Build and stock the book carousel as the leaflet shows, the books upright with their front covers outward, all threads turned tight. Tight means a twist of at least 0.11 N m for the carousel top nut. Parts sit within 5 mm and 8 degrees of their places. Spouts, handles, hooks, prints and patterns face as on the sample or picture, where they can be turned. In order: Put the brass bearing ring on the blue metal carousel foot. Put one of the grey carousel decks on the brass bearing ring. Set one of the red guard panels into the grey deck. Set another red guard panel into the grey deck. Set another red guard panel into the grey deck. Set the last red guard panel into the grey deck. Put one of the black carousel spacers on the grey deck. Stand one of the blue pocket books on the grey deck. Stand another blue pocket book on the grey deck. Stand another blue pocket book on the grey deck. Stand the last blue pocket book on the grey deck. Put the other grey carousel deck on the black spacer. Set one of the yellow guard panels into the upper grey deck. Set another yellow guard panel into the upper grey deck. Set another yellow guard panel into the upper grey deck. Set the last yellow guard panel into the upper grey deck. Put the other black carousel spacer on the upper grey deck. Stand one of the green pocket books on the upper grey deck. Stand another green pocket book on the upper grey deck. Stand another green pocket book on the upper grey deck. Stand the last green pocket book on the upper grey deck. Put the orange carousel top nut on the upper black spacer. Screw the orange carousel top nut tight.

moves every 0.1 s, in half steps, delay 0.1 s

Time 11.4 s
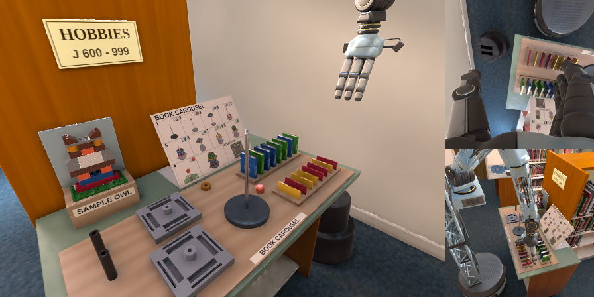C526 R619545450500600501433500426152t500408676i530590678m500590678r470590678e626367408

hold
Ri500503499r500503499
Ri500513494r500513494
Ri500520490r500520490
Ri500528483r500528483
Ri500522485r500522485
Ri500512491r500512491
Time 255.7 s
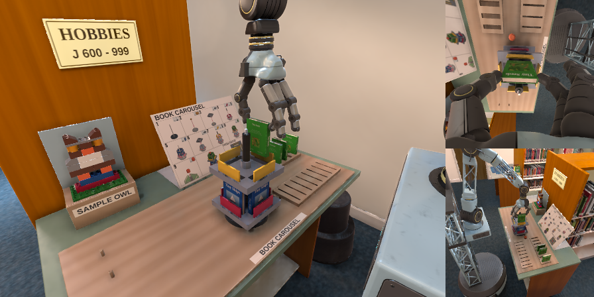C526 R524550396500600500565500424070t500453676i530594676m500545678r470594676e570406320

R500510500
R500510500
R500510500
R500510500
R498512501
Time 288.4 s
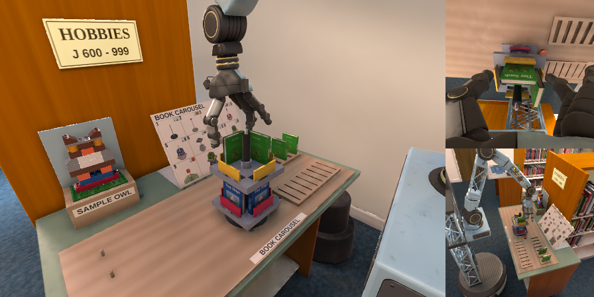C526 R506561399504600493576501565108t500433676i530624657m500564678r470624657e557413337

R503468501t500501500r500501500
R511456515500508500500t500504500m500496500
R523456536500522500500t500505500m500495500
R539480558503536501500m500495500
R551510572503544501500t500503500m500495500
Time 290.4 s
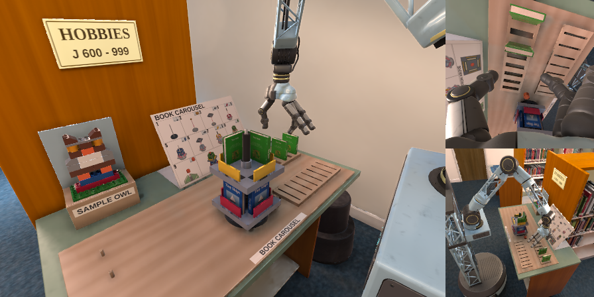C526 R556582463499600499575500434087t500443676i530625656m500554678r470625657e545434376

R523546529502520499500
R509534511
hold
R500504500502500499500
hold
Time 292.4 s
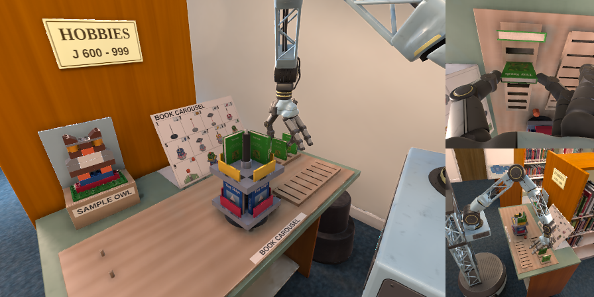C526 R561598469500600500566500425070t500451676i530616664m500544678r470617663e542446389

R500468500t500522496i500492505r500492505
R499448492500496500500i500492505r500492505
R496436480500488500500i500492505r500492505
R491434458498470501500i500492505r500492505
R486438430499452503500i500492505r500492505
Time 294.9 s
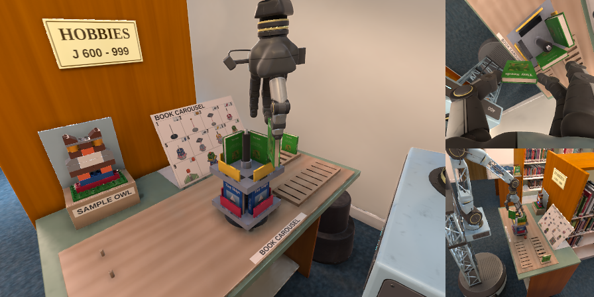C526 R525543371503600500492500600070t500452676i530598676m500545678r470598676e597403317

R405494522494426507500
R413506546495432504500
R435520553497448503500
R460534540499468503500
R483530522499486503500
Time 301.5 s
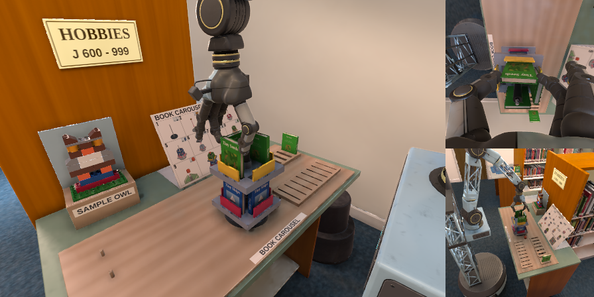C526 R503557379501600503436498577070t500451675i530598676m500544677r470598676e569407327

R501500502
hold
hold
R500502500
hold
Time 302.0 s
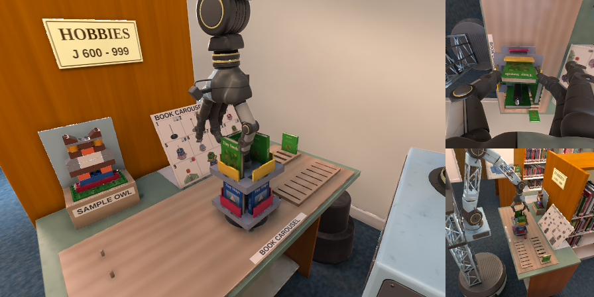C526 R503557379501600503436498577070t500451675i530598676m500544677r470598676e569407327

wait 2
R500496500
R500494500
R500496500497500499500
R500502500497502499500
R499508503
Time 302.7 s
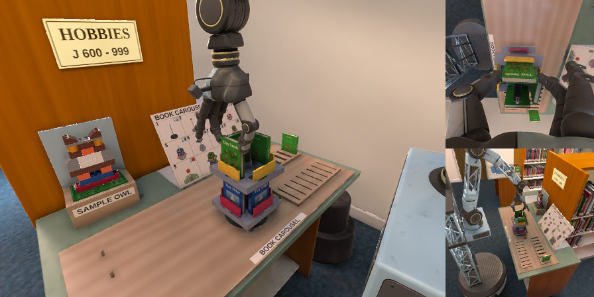C526 R503557379502600502436500577070t500451675i530598676m500544678r470598676e570407327

R499510503
R500510500
R500510500
R500512500
R500512500
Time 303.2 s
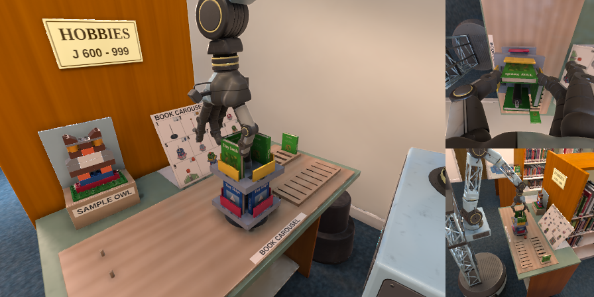C526 R503559379502600502437500578070t500451675i530598676m500544678r470598676e568408328

hold
hold
Rt500521497m500468493r500501499
hold
hold
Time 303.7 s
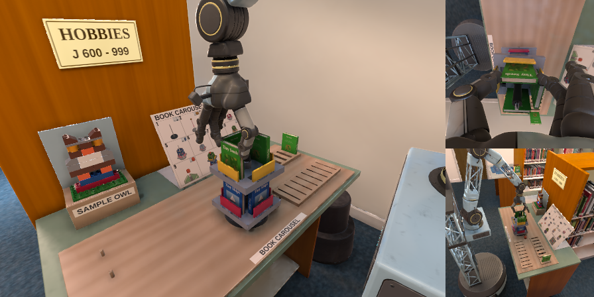C526 R503560379502600502437500578070t500451675i530598676m500544678r470598675e567408329

R500500500t500512499m500482497r500499500
Rt500501500m500498500r500499501
Rt500499500m500501500
R500500500
Rt500499500
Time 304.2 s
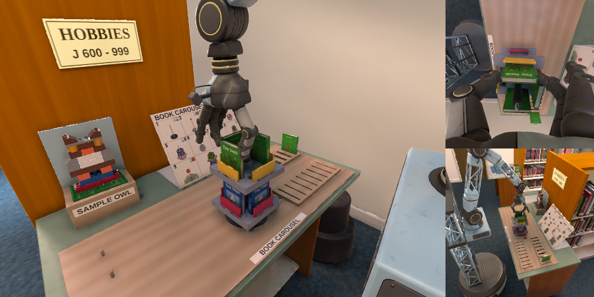C526 R503560379502600502437500578073t500450676i530598676m500547678r470598676e567408329

Rt500499500m500501500
Rt500495500m500504500
Rt500491500i500513492m500509500r500513492
Rt500489500i500520487m500511500r500519488
Rt500489500i500520487m500512500r500519487
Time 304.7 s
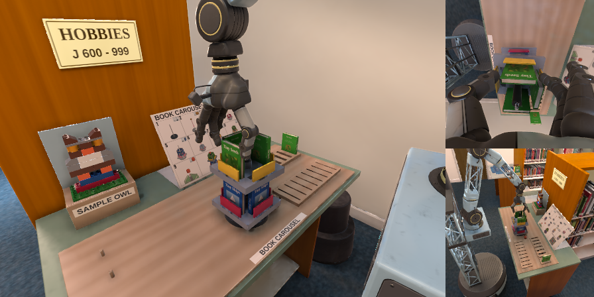C526 R503560379502600502437500578085t500444676i530603672m500552678r470603673e567408329

Rt500490500i500515489m500510500r500514490
Rt500494500i500509493m500507500r500510492
hold
Ri500503497r500503497
Ri500502498
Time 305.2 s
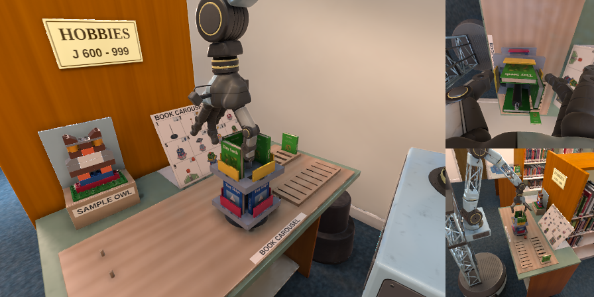C526 R503560379502600502437500578107t500434676i530623659m500564678r470623659e567408329

Rr500502498
R500484500r500504496
R503464501t500501500m500499500r500503497
R515448515500512500500t500505500m500495500r500503497
R532446535500530500500
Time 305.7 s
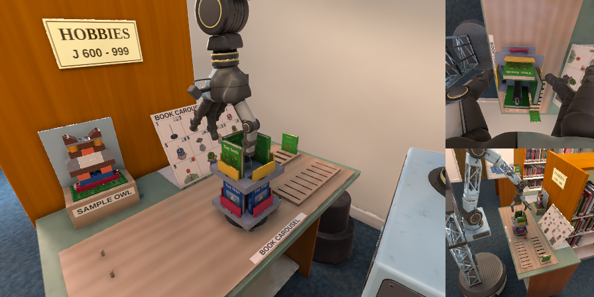C526 R503556379502600502437500578107t500434676i530624657m500564678r470621660e569407328

R548462558500548500500m500495500
R561482574500562500500m500495500
R567498585500570500500t500502500m500495500
R569504588500572500500t500502500
R569508588500572500500t500503500
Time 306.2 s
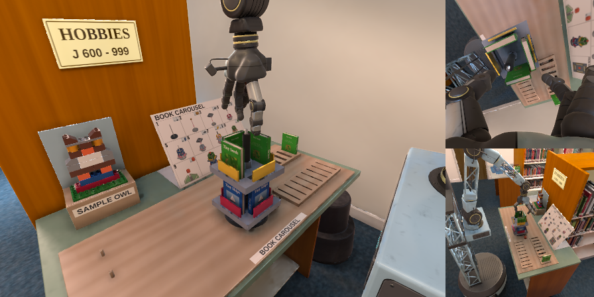C526 R517549397502600500483500598094t500439676i530624657m500556678r470621661e576406328

R566510587500572500500t500504500
R564514588500574500500t500501500m500497500
R562518589502574499500t500505500i500497502m500489500r500502498
R561524590502574499500t500501500i500500499m500500501r500504496
R557530587502574499500t500502500i500501499m500503500r500505496
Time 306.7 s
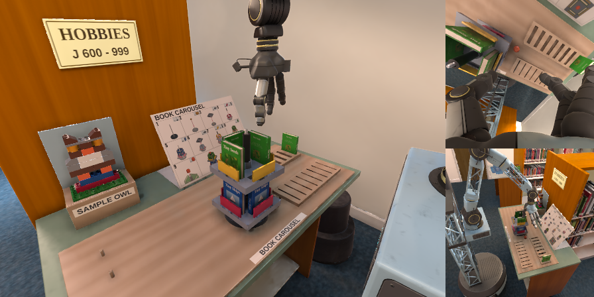C526 R534553420501600499547501588084t500442676i530623658m500550678r470620661e571408337

R557538587502576499500m500505500r500503497
R555542586502574499500r500505496
R557546585502574499500r500502498
R555546586502574499500
R554546584502574499500e452548572
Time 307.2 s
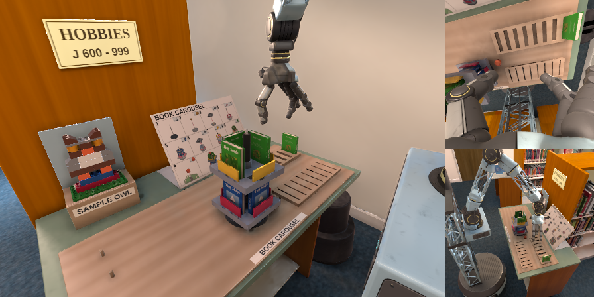C526 R549563442500600498592500539088t500443676i530625657m500554678r470624657e559416354

R554546584502572499500e454552573
R554546584502572499500
R557544585502574499500
R557544585502576499500
R557542585502576499500
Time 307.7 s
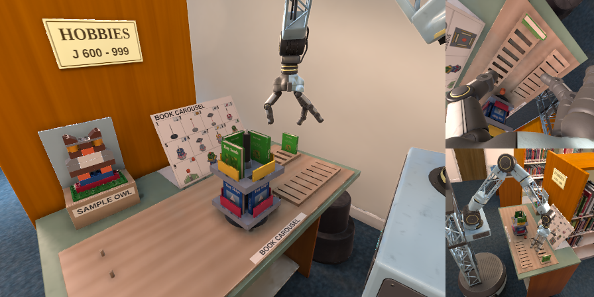C526 R564575464500600499596500473088t500443676i530625657m500554678r470624657e548431374

R552546580502572499500
R547550573504566498500
R535552553502548499500
R518548529502528499500
R509534511502512499500
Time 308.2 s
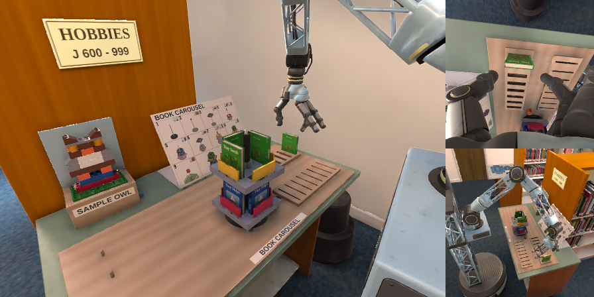C526 R575587482500600499568500427088t500443676i530625657m500554678r470624657e543448392

hold
hold
hold
hold
hold
R500510500
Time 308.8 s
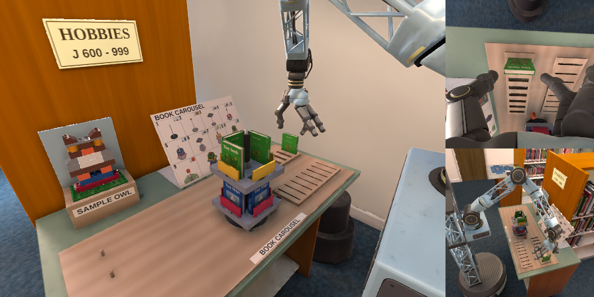C526 R576590482500600500566500424088t500443676i530625657m500554678r470624657e543451395

R500522500
R501528502
R503526501t500502500m500498500
R502524499t500505500m500495500
R500522500t500509500m500492500
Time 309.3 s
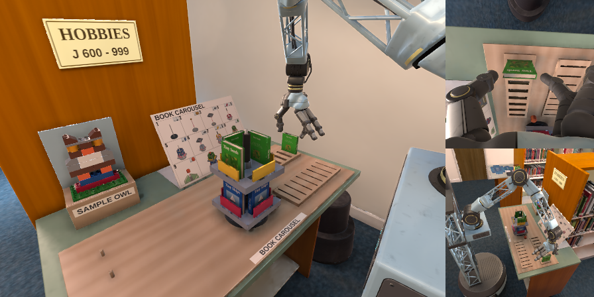C526 R576594483500600500566500425088t500443676i530625657m500554678r470624657e543454397

Rt500511500m500489500
R500504500t500502500m500497500
Rt500507499i500496504m500488498r500496503
Rt500514498i500493506m500477496r500493506
Rt500520497i500493506m500469493r500493506
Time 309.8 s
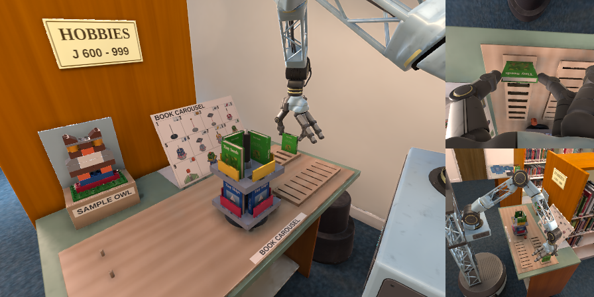C526 R576598482500600500566500425073t500450676i530624657m500546678r470624658e543455398

Rt500520497i500492506m500471494r500492506
R500496500t500523496i500492506m500469493r500492506
R500480500i500492506r500492506
R499458498t500522496i500492505r500492505
R497440486500488500500i500492505r500492505
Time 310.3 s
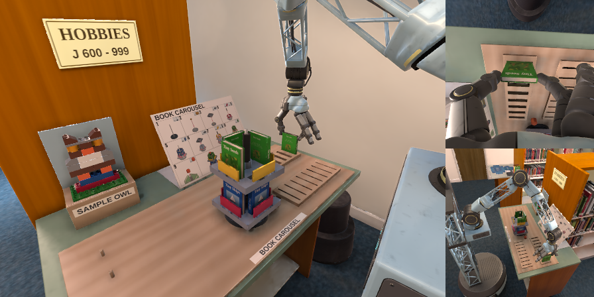C526 R576597483500600500566500425070t500452676i530612667m500545678r470612667e543455398

R493436473500470500500i500492505r500492505
R489442453500446500500i500492505r500492505
R484450435500428500500
R480460424500420500500
R481466423500418500500
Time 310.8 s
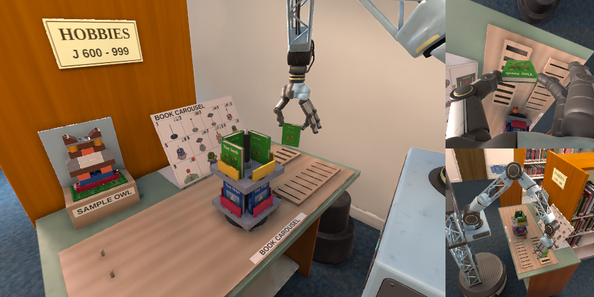C526 R574582474500600501587500451070t500452676i530601674m500545678r470600674e547440386

R479470422500416500500
R479468422500416500500
R480466420501418502500
R480466420501418502500
R481464421500418500500
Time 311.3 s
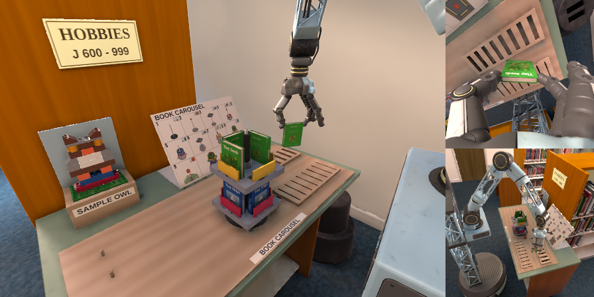C526 R568574454500600502597500524070t500452676i530600675m500545678r470599675e559423369

R481464421500416500500
R479464422500416500500
R481466421498418501500
R481466423498418501500
R481466423498418501500
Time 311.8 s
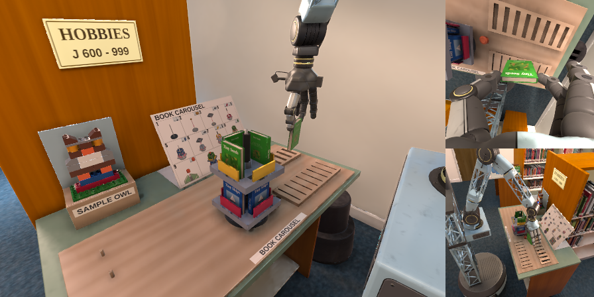C526 R563565433498600502555499584070t500452676i530600675m500545678r470599675e572412352

R480466426498418501500
R480468424498418501500
R478470425498418501500
R479468422498418501500
R476468421498418501500
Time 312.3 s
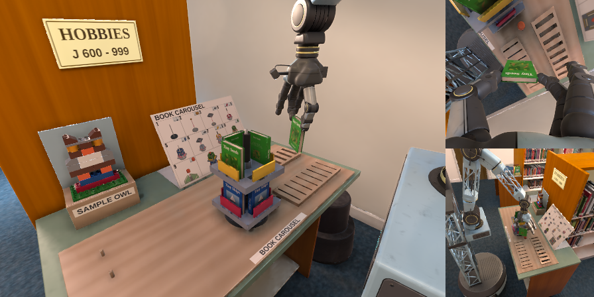C526 R558556414497600500483499599070t500452676i530600675m500545678r470599675e585405335

R473470418498418501500
R468472418496418502500
R467470420496416502500
R463472425496416502500
R456474429498418501500
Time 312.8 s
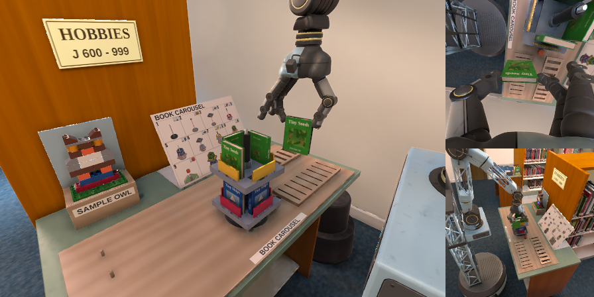C526 R550549393498600498421499561070t500452676i530600675m500545678r470599675e597403319

R450476441498418501500
R445478451500418500500
R438482465500418500500
R432488476500418500500
R427498491501420502500
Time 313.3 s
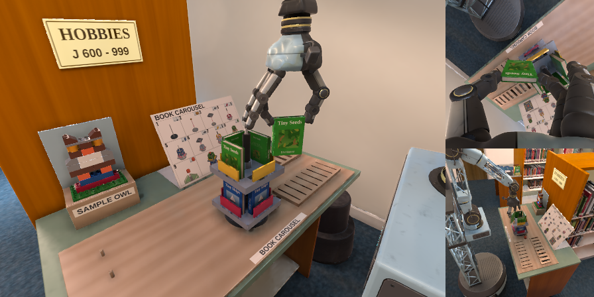C526 R539543379500600498400500498070t500452676i530600675m500545678r470599675e601403313

R429510501503424503500
R447526502503444501500
R467534503501466502500
R486524503501484502500
R498510501
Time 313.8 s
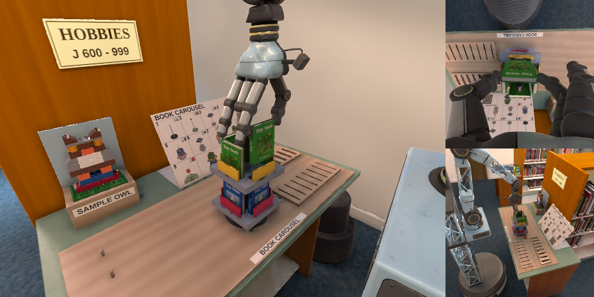C526 R522546377501600500421501438070t500452676i530600675m500545678r470599675e591403320

hold
hold
hold
hold
R500506500499504503500
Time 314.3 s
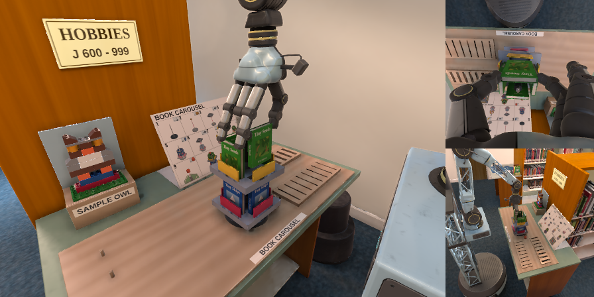C526 R522548377500600500423500436070t500452676i530600675m500545678r470599675e590403320

R501514502502506504500
R501518502
R500520500
R498520501
R498520501
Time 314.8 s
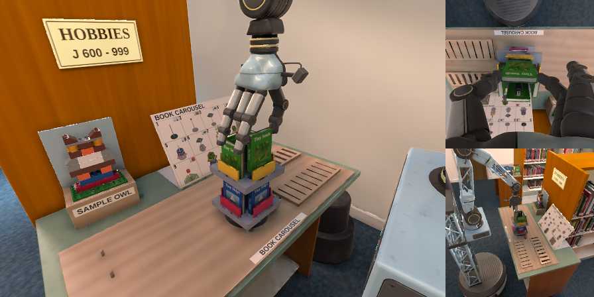C526 R522552377499600501421500438070t500452676i530600675m500545678r470599675e589403321

hold
R502504499
hold
hold
hold
R499502498
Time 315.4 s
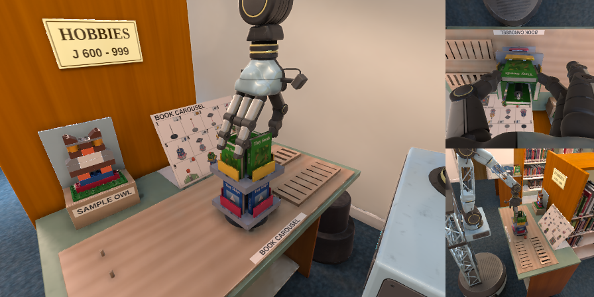C526 R522554377499600501421500438070t500452676i530600675m500545678r470599675e587404323

R499506498
R501510497
R502510499
R500510500
R500510500
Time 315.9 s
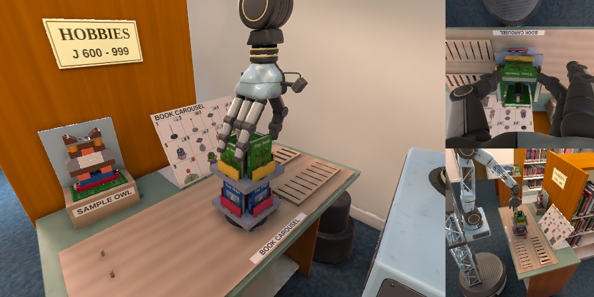C526 R522556377499600501421500438070t500452676i530600675m500545678r470599675e586404323

R500510500
R500508500
R500510500
R500510500
R500510500
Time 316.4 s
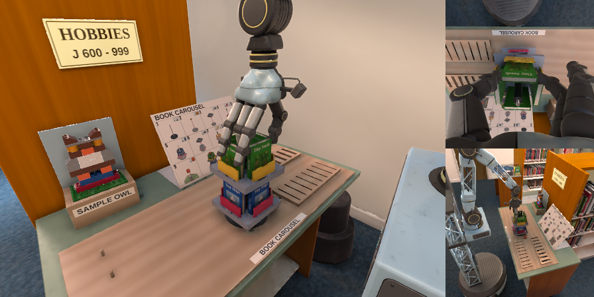C526 R522559377499600501421500438070t500452676i530600675m500545678r470599675e584404325

R500510500
hold
hold
hold
hold
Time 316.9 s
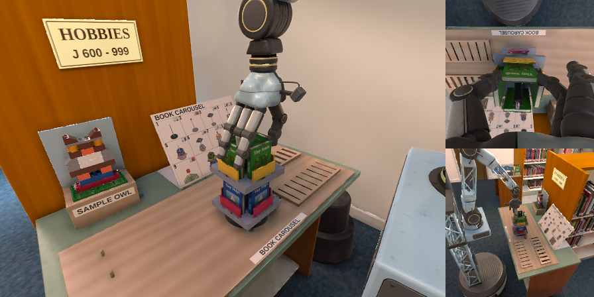C526 R522560377499600501421500438070t500452675i530600675m500545678r470599675e582404326

hold
hold
Rt500511499m500484498
R500498500t500499500m500499500
Rm500501500
Rt500499500
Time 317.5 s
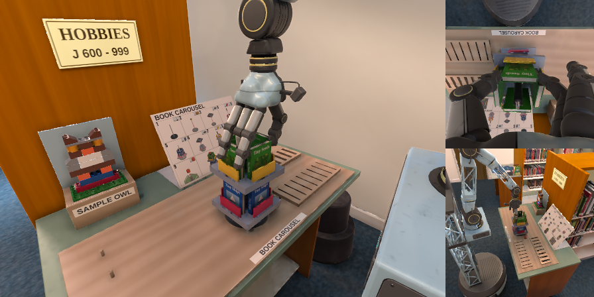C526 R522560377499600501421500438072t500451676i530600675m500546678r470599675e582404326

hold
Rt500499500m500501500
Rt500495500i500502499m500504500r500502499
Rt500491500i500513492m500509500r500513492
Rt500488500i500518488m500511500r500515491
Rt500488500i500518487m500512500r500514490
Rt500490500i500512490m500510500r500511491
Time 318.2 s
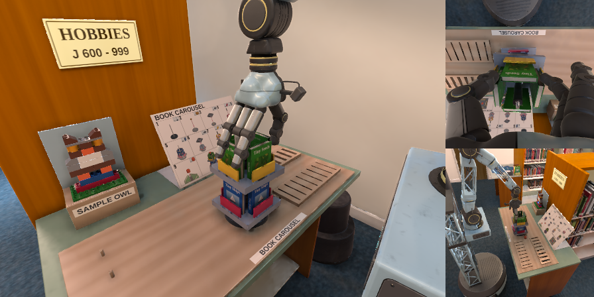C526 R522560377499600501421500438089t500443676i530610669m500555678r470609669e582404325

Rt500494500i500508493r500506495
Ri500505496r500507494
Ri500504497
R500488500r500505496
R501468502498502501500
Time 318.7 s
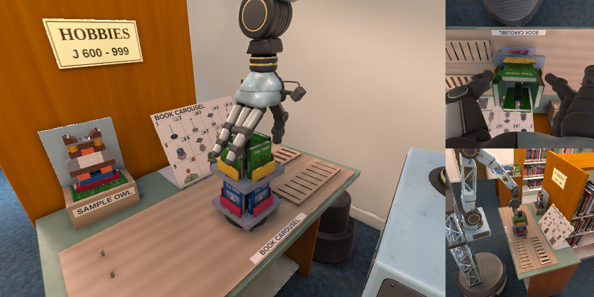C526 R522560377499600501421500438107t500434676i530624657m500564678r470616665e582404325

R501448508498516501500t500506500m500497500r500509492
R500442522500540500500t500509500m500494500
R498454533500560500500t500512500m500490500
R500474541501574502500m500489500
R506490545501582502500t500506500m500488500
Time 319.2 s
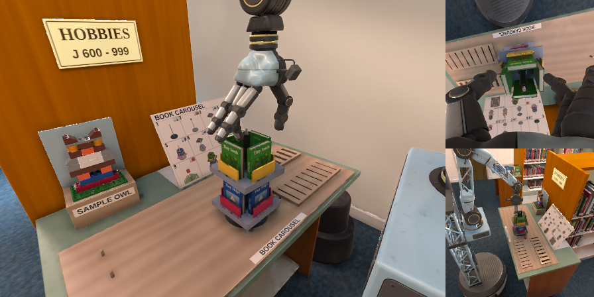C526 R522549381498600501408499460095t500441676i530625657m500559678r470621661e589403322

R508500546503584501500t500504500m500488500
R512504545503582501500t500505500m500488500
R518506544503582501500t500507500m500488500
R523508545503584501500t500509500m500489500
R525510544504584500500t500511500m500495500
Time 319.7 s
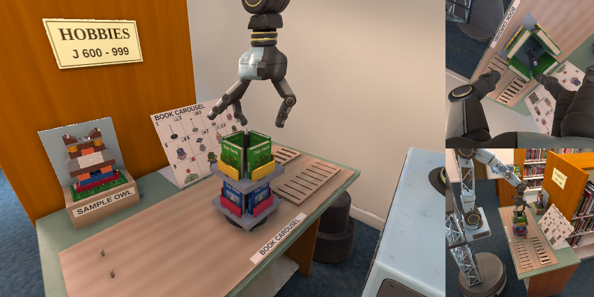C526 R524548392498600503405497532069t500449676i530625657m500541678r470621661e586404325

R526512543504582498500t500512500m500496500
R530514542504582498500t500502500m500496499
R530516542504582498500t500506499i500496504m500485497r500502499
R529516540504582498500t500502500i500499500m500499500r500504496
R527514539503584497500t500502500m500500501
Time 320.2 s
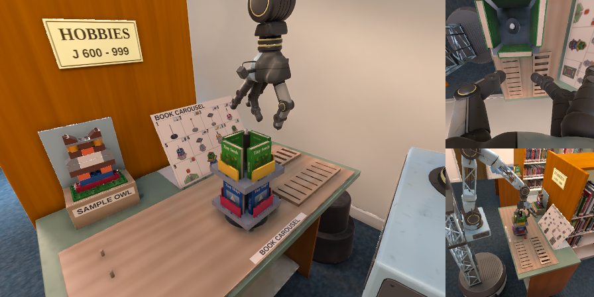C526 R532551404502600506453496588049t500459676i530624657m500531677r470621660e582405330

R526516537503584497500t500503500i500501499m500506501
R523518536501582497500t500503500i500505496e462512522
R520522533501582497500i500505496
R515522531503582497500
R512524525503582497500m500501500
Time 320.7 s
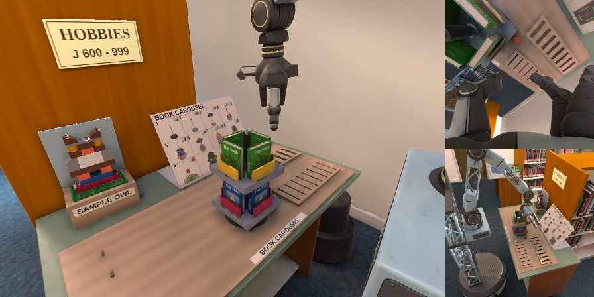C526 R538556413507600503525495597046t500463676i530624658m500533678r470624657e573408336

R508526520501582497500
R500530515498584496500
R494532511498584496500
R492532506500582496500
R489534500501582497500
